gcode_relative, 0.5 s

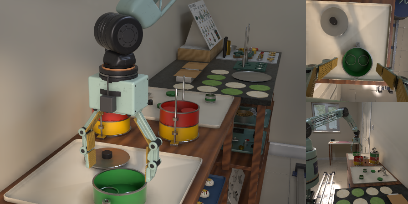R 636 789 85, 0 0 -100, -100 9 0, 153. Camera 265 1656 573, 30 -90 -31, -95 -32 2

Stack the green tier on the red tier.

G91 G1 X-0.7 Y-0.7 Z-34.0
